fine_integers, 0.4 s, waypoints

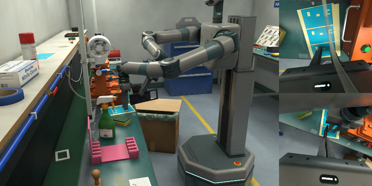R 601 179 108, 49 -2 -87, 20 -97 14, 5. L 703 149 13, 0 0 -100, 20 -98 0, 31. Base. Camera 780 1654 632, -11 -94 -33, -99 13 -3
60133,17910,10777,29385,3465,7727,489,70348,14913,1293,-31255,-3111,-50,3121,0,0,0

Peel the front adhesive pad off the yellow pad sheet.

60257,17970,10768,29378,3484,7699,11,70293,14914,497,-31295,-3158,20,3143,-6,-19,3
